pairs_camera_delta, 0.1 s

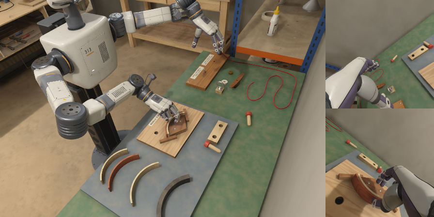R 39 45 1020, 39 77 50, 75 5 -66, 40, tips 15 18 124, 23 73 125, 6 72 125, -10 40 66, -22 39 60. L 189 -262 996, 10 71 70, -84 -32 44, 96, tips 15 12 123, 21 -106 124, 4 -106 125, -13 -107 122, -28 -104 102. Base. Camera 831, -10 -71 -70

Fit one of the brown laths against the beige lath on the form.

R: position x=-29 y=-7 z=-22 rotation rx=+2.9 ry=-3.9 rz=+2.8 grip=-3 thumb thumb_x=+0 thumb_y=+1 thumb_z=+0 index index_x=+0 index_y=-4 index_z=+0 middle middle_x=+0 middle_y=-4 middle_z=+0 ring ring_x=+0 ring_y=+0 ring_z=-1 little little_x=+0 little_y=+0 little_z=+0 | L: position x=+0 y=+0 z=+0 | base forward=+0 left=+0 turn_left=+0.0
